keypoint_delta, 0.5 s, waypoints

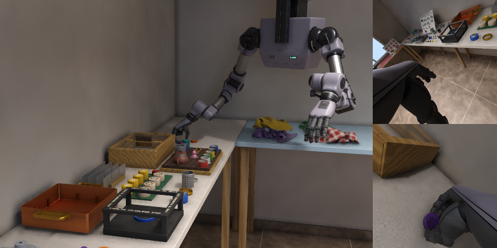R -30 614 2480, 0 100 0, -100 0 6, 32, tips 15 21 124, 22 68 125, 5 68 124, -11 40 65, -27 38 59. L 489 382 1634, 0 100 0, 65 0 76, 96, tips 15 12 123, 26 -105 124, 5 -106 125, -16 -106 122, -40 -102 103. Base. Camera 628, 0 20 98, 100 0 0

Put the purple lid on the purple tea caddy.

R500478499483500502517500499t504537486i498481494m500482493r500500494l500500496 L500500500 B500500500
